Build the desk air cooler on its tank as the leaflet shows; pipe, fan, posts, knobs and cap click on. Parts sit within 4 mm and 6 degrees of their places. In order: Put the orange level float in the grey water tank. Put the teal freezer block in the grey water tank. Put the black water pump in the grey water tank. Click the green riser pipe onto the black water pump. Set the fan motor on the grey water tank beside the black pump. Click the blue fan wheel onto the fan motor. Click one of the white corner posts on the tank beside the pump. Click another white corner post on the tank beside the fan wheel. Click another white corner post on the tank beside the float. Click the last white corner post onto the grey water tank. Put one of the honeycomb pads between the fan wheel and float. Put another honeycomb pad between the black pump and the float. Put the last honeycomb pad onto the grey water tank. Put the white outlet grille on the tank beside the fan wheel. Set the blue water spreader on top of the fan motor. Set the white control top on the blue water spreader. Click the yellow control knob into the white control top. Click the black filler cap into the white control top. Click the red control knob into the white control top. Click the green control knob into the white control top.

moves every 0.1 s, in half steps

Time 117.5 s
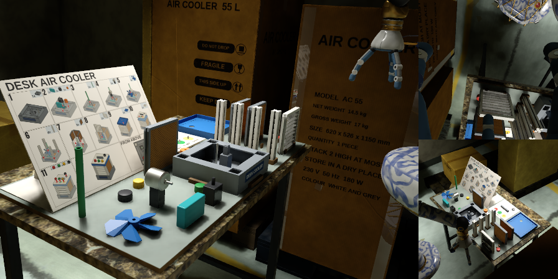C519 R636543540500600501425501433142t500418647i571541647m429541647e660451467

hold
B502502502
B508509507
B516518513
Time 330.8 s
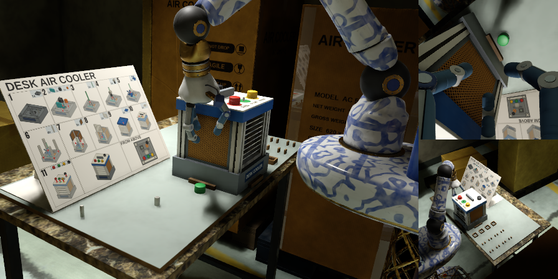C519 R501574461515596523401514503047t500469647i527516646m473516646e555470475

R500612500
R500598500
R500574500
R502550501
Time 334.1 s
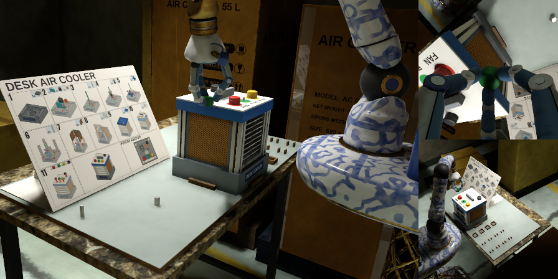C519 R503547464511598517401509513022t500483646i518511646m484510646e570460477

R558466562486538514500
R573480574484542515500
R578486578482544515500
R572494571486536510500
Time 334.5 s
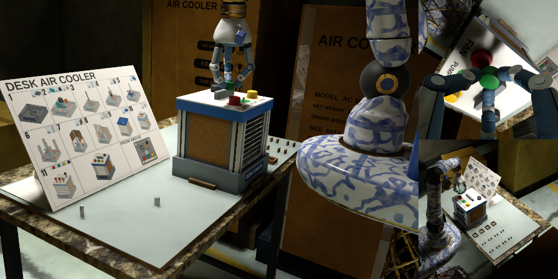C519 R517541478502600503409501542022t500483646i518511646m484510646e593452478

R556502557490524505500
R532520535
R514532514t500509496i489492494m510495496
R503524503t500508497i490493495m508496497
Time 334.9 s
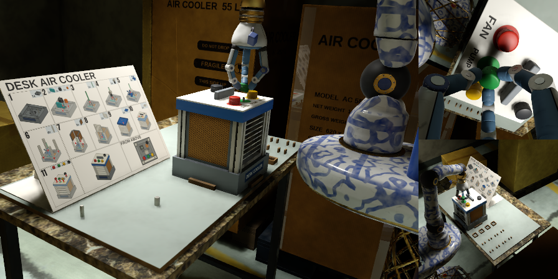C519 R525545486500600498414501552022t500483646i518511646m484510646e601451477

Rt500507497i491493495
hold
hold
R500500500498500499500
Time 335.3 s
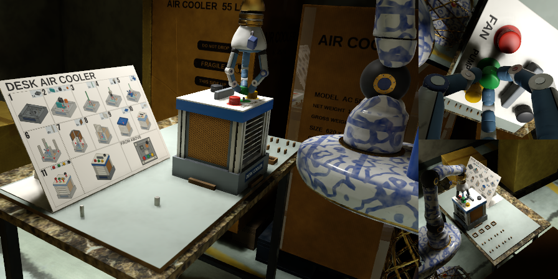C519 R525546487500600499414501552022t500482646i518511646m484510646e600451477

R501502503492500493500
R501504504485500488500
R499508504488500491500
R500510500
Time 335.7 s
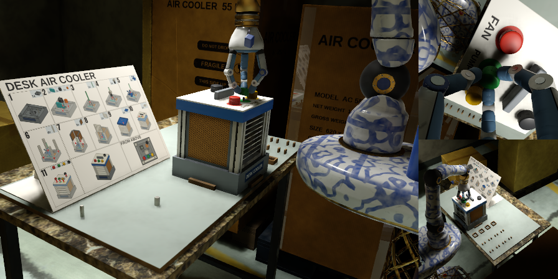C519 R525547487505600492415509551022t500482646i518510646m484510646e596452480

R501510498
R500512500
R500500500t500509496i489493495m509495496
Rm510495496
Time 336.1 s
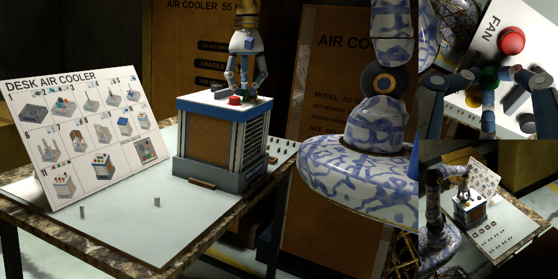C519 R526548487506599491415510551022t500482646i518510646m484510646e596452480

hold
R500500500i488493495
hold
hold
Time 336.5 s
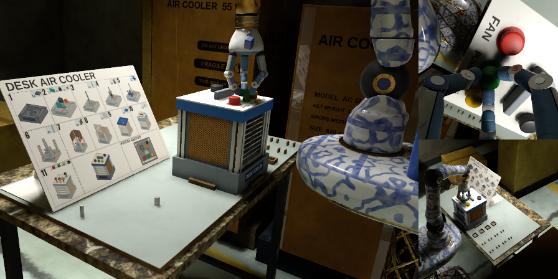C519 R526548487506599491415510551022t500482646i518510646m484510646e596452480

R500494500499502497500t500508497i490494496m507496497
R500488500499502496500
R497490501
Ri490493495m508495496
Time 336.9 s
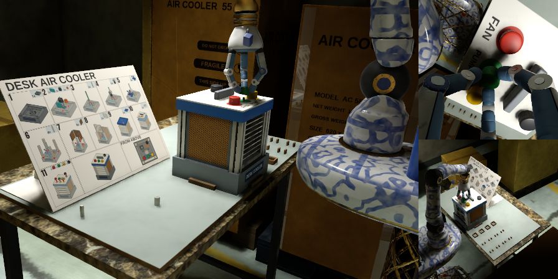C519 R525546487508599491415511552022t500482646i518511647m483510646e595452480

hold
hold
R501502496511498493500
R498504493530494481500
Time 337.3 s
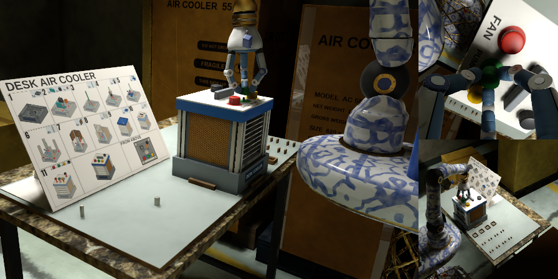C519 R526547487512599497415512552022t500482647i518511647m483510646e594452480

R495506492533492480500
R497508497519496490500
R502510501
R502512501
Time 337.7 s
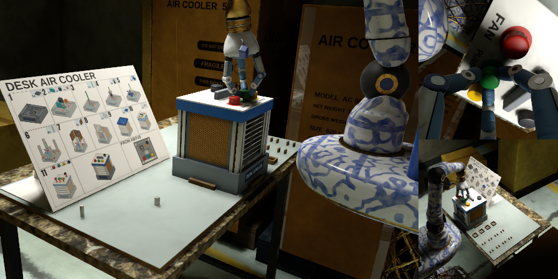C519 R526549486519598509415512551022t500482647i518511647m483510646e588453480

R500512500
R500510500
R500508500
hold
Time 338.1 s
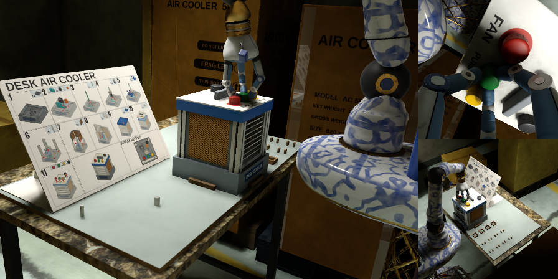C519 R525550486519598509415512551022t500482646i518511646m483510646e587453481

R500500500t500509496i489493494m509495496
Ri488492494m510495496
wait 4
Rt501512494i485490491m514492493
Rt501523488i472483481m526485483
Rt501530480i464479470m534480472
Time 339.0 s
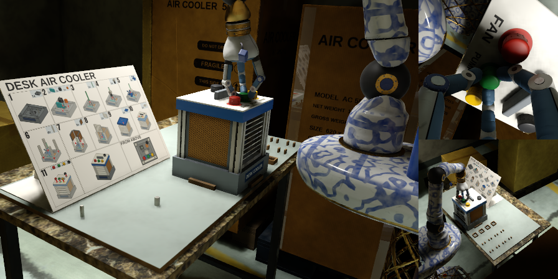C519 R525550486519598509415512551021t500483646i517510646m484509646e588453481

Rt501525485i469481477m529483479
Rt501528483i466479473m532482475
R500504500t501530479i463477467m536480470
R500510500t501533476i460476462m539478465
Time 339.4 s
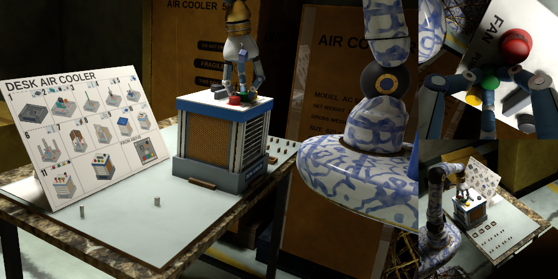C519 R525550486519598509415512551020t500484645i517510645m484509645e588453481

R500514500i460476463
R500516500t501533477i461476464
R499520502501500498500i461475464
R497524501
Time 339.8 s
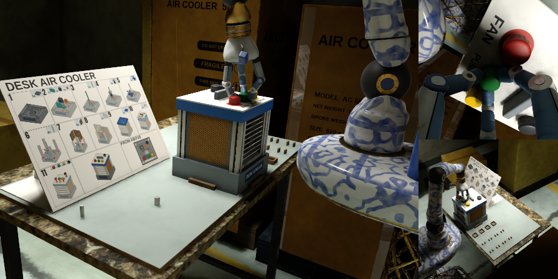C519 R526551486519598510415512551019t500485645i516511645m484509645e587453481

R498526499
R500528500
Ri462476465
R497500501
hold
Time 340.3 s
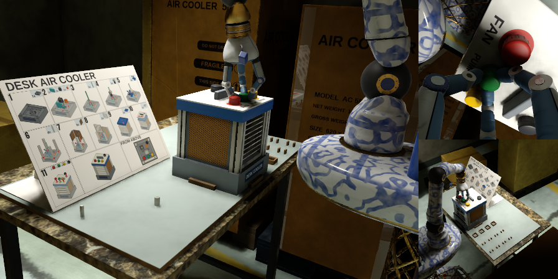C519 R525551486519598510415512551020t500484645i516511645m484508645e587454481

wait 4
R500502500t500521488i473484482m527485482
R500500500t500504498i495497498m505497498
Rt500499500i501500500m499500500
Rt500499500i501500500m499500500
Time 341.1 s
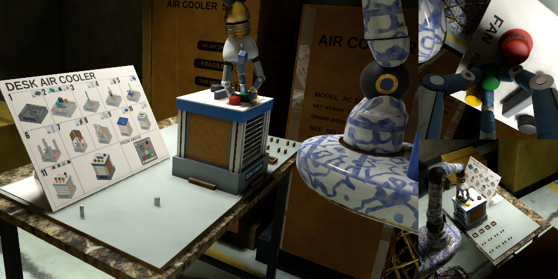C519 R525551486519598510415512551024t500482646i518512646m482509646e587454481

Rt500499500i501500500m499500500
Rt500498500i501501500m499501500
Rt500492500i505503500m495503500
R500496500t500491500i507503500m494505500
R500478500t500494501i505502501m496503501
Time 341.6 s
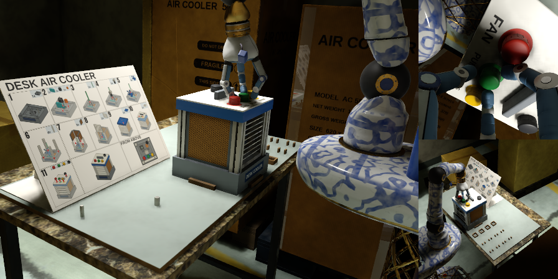C519 R525550486519598510415512551038t500473646i524515646m477513646e587454481

R502462501i502500501
R502472501
hold
hold
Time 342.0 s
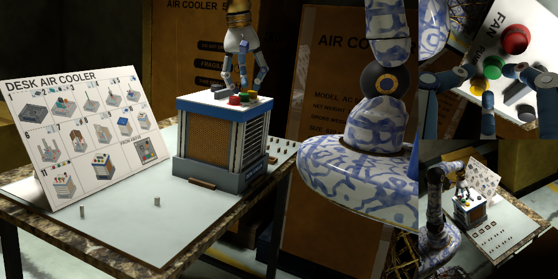C519 R525545486519598510415512551040t500472647i524514647m476513647e589453480

hold
hold
hold
Rm500501500
R500502500
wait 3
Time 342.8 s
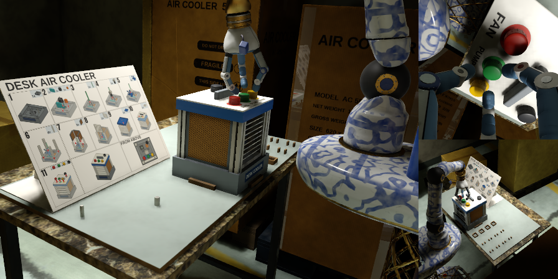C519 R525546486519598510415512551040t500472647i524514647m476514647e589453480

R491482484496500505500t500495500i504502500m495502500
R482462468494500511500t500490500i509505500m491505500
R476446455493500514500t500491500i508504500
R471438447491500518500
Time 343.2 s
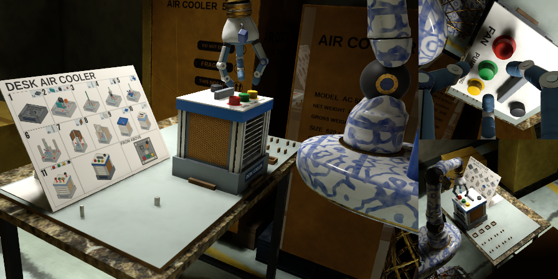C519 R522539480513599506414508550056t500464647i531518647m469518647e592452479

R471442447489500519500
R475448452489500517500
R481458465494500511500
R484468473495500507500
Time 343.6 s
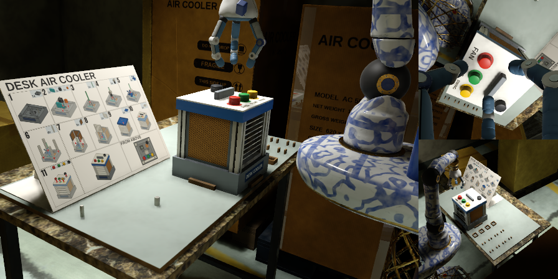C519 R516527470501600500413501550060t500462647i533519647m467519647e596451477

R491484484
hold
hold
hold
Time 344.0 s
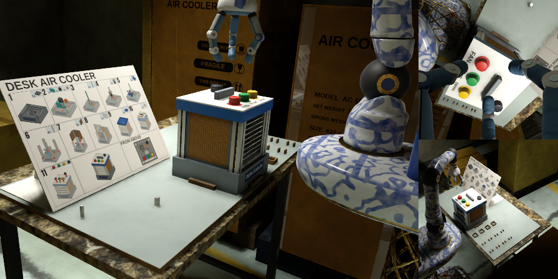C519 R515525468499600498413500550060t500462647i533519647m467519647e596451476

hold
hold
hold
hold
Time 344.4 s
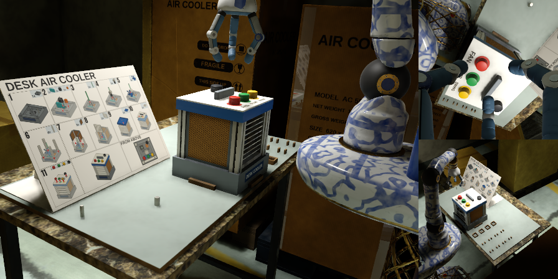C519 R515525468499600498413500550060t500462647i533519647m467519647e596451476

hold
hold
hold
hold
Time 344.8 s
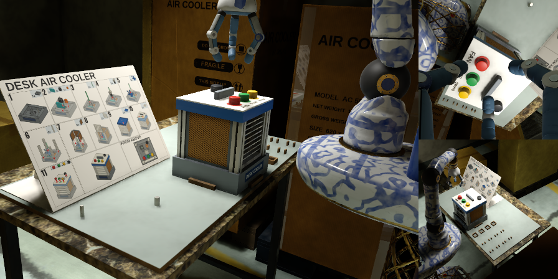C519 R515525468499600498413500550060t500462647i533519647m467519647e596451476

done
